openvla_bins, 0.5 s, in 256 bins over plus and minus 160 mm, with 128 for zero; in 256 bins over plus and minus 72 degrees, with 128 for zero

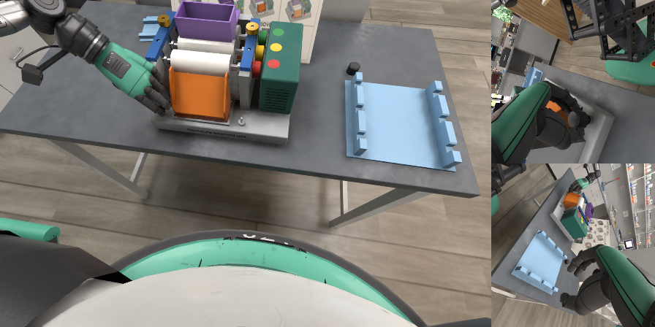R 523 -67 215, 12 -3 99, -95 -29 11, 38, tips 15 21 124, 24 73 125, 6 73 125, -10 40 66, -21 39 60. L -208 -142 506, 20 16 97, -78 -57 26, 23, tips 15 -26 124, 24 -65 126, 6 -64 125, -10 -42 56, -22 -41 51. Base. Head 9 60. Camera 1299, -2 -41 -91

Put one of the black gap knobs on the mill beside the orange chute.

128 128 128 128 128 128 100 128 128 128 128 128 128 128 128 128 128 128 128 128 128 128 128 129 131 128 128 128 23 128 128 128 128 128 128 128 128 128 128 128 128 128 128 128 128 128 128 128 128
